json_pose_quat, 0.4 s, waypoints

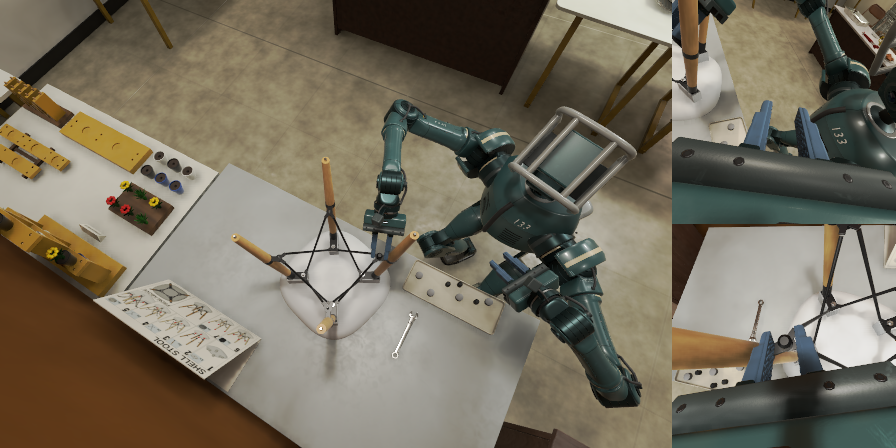R 537 -29 1022, 40 58 -71, 83 -56 1, 25. L 296 145 1120, 0 -89 -46, -98 -9 17, 28. Base. Camera 734 251 2003, -12 -39 -91, -91 41 -6
{"right": {"position": [0.537, -0.029, 1.022], "rotation": [0.174, -0.817, -0.434, -0.337], "gripper": 0.025}, "left": {"position": [0.296, 0.145, 1.120], "rotation": [0.401, 0.662, -0.542, 0.328], "gripper": 0.028}, "base": [0.000, 0.000, 0.000]}

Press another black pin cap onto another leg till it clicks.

{"right": {"position": [0.490, -0.051, 1.035], "rotation": [0.182, -0.792, -0.490, -0.316], "gripper": 0.030}, "left": {"position": [0.296, 0.145, 1.121], "rotation": [0.400, 0.662, -0.542, 0.329]}}
